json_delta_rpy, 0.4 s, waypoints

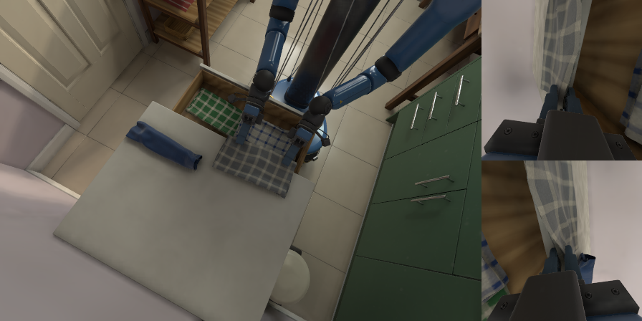R 551 -136 793, 92 9 -37, 37 3 93, 14. L 540 43 787, 92 -7 -38, -37 3 -93, 18. Base. Camera 845 -52 1521, -30 -6 -95, -45 89 8

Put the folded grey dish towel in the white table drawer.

{"right": {"position": {"x": 0.1, "y": 0.2, "z": 1.8}, "rotation": {"roll": -0.2, "pitch": -0.4, "yaw": 0.0}, "grip": 0.10}, "left": {"position": {"x": -1.9, "y": 0.1, "z": 3.2}, "rotation": {"roll": 0.0, "pitch": 0.0, "yaw": -0.4}, "grip": 0.12}}
